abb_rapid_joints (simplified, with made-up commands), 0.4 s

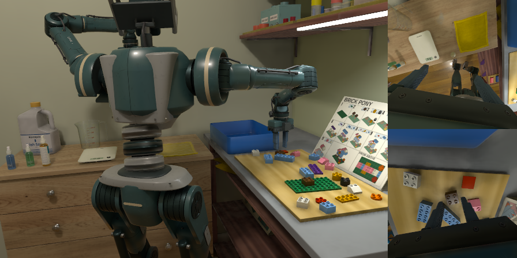R joints 82 57 -104 79 -90 70 -24, 498 -393 61, -1 0 -100, 72 -70 -1, 41. L joints -20 134 40 108 132 -88 41, 380 260 402, 0 0 -100, 0 -100 0, 110. Torso joints 447. Base. Camera -897 -471 465, 92 32 -23, 32 -95 -4
T_ROB_R: MoveAbsJ [82.4,57.2,-103.5,78.7,-90.1,70.2,-23.8], v10, fine, tool0;
T_ROB_R: g_MoveTo 41.0;
T_ROB_L: MoveAbsJ [-20.4,133.8,40.5,108.0,132.1,-88.0,40.6], v10, fine, tool0;
T_ROB_L: g_MoveTo 110.0;
Set_torso [447.3];
Set_base [0.0,0.0,0.0];

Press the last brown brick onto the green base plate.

T_ROB_R: MoveAbsJ [83.9,56.6,-106.7,78.3,-88.9,68.3,-23.7], v40, fine, tool0;
T_ROB_L: MoveAbsJ [-20.3,133.9,40.6,107.7,132.4,-88.3,40.5], v10, fine, tool0;
Set_torso [444.7];
Set_base [-0.1,-0.1,0.0];
